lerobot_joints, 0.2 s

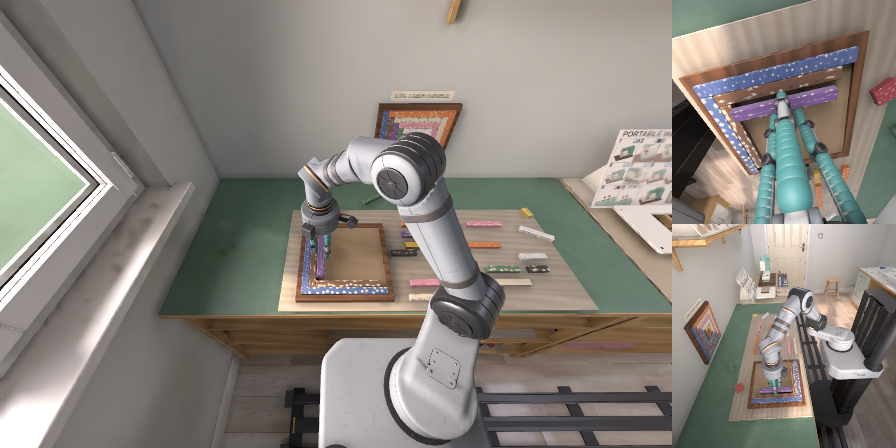R joints 32 -81 33 97 -15 58 -87, 445 211 870, -1 1 -100, 86 51 0, 32. Torso joints 690. Base. Head 0 50. Camera 17 169 1519, 64 0 -77, 0 -100 0
{"j1.pos": 32.1, "j2.pos": -81.1, "j3.pos": 33.3, "j4.pos": 96.8, "j5.pos": -14.9, "j6.pos": 58.3, "j7.pos": -87.4, "grip.pos": 25, "t1.pos": 690.4, "forward.pos": 0.0, "left.pos": 0.0, "turn_left.pos": 0.0, "pan.pos": 0.0, "tilt.pos": 50.5}

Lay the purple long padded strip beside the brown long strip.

{"j1.pos": 32.5, "j2.pos": -81.3, "j3.pos": 34.4, "j4.pos": 97.2, "j5.pos": -14.4, "j6.pos": 56.6, "j7.pos": -87.2, "grip.pos": 19, "t1.pos": 690.4, "forward.pos": 0.0, "left.pos": 0.1, "turn_left.pos": 0.0, "pan.pos": 0.0, "tilt.pos": 50.5}
